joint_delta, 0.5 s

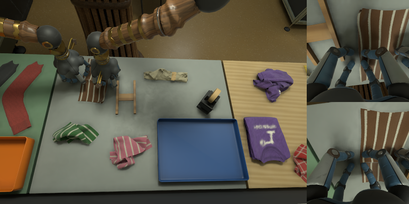R joints 38 69 -128 117 51 -67 55, 438 -70 19, 1 6 -100, 78 62 4, 38, tips 0 -29 178, 30 1 179, 0 29 179, -30 0 178. L joints 30 79 -134 115 56 -55 -132, 454 81 19, 0 -5 -100, 62 -78 4, 36, tips 0 27 179, 30 0 179, 0 -28 178, -27 0 179. Torso joints 478. Base. Camera 890 266 800, -37 7 -93, 1 100 7

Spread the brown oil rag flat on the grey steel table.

R506496500501492511498483t500508501i491499501m500490500r509500501 L502498502497506510493484t500490500i492500500m500508501r510499500 B500500500
